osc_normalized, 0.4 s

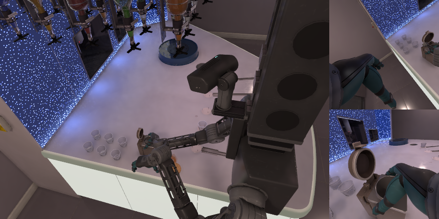R 652 -323 120, 64 0 -77, 5 -100 4, 89, tips 16 -8 124, 21 97 125, 3 96 126, -12 99 122. L 503 8 370, 0 0 -100, -100 0 0, 96, tips 15 12 123, 21 -106 124, 4 -106 125, -13 -107 122. Base. Camera 150 554 1453, 25 -65 -72, -96 -28 -8

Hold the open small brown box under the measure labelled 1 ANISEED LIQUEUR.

[-0.004, 0.000, 0.028, 0.000, 0.000, 0.000, -0.55, 0.000, 0.007, 0.001, 0.000, 0.000, 0.000, 0.003, -0.008, -0.006, 0.000, -0.006, -0.004, 0.000, 0.000, 0.000, 0.000, 0.000, 0.000, -1.00, 0.000, 0.000, 0.000, 0.000, 0.000, 0.000, 0.000, 0.000, 0.000, 0.000, 0.000, 0.000, 0.000, 0.000, 0.000]
